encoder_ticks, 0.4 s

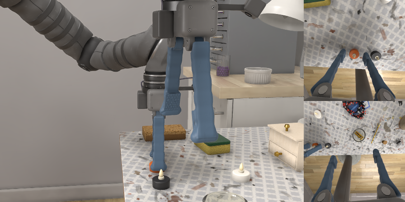R joints 77 16 -78 97 121 -123 97, 492 0 190, 0 0 -100, 40 -92 0, 124. L joints 30 46 -46 117 97 -124 105, 419 245 31, 0 -1 -100, 18 -98 1, 60. Camera 517 -479 321, -15 97 -21, 99 15 0
2924,2236,1160,3147,3428,644,3156,124,2384,2572,1524,3374,3148,640,3237,60

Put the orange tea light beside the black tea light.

2924,2236,1160,3147,3428,644,3156,124,2472,2605,1502,3423,3278,574,3331,60
